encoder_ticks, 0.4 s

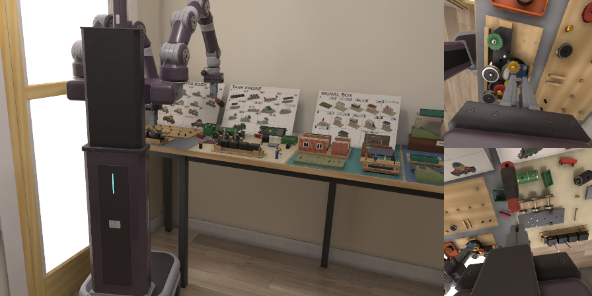R joints 17 30 21 95 -1 30 1, 463 -315 227, 6 -3 -100, -29 -96 1, 5. L joints -29 43 40 78 0 20 -77, 403 -3 78, -1 0 -100, 96 -29 -1, 11. Torso joints 829. Base. Camera -1618 -545 507, 96 8 -26, 9 -100 3
2243,2388,2285,3132,2037,2388,2056,5,1715,2537,2502,2933,2047,2272,1169,11,829,0,0,2048

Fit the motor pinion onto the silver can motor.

2242,2388,2285,3132,2037,2388,2057,0,1710,2533,2520,2948,2049,2243,1171,0,829,0,0,2048
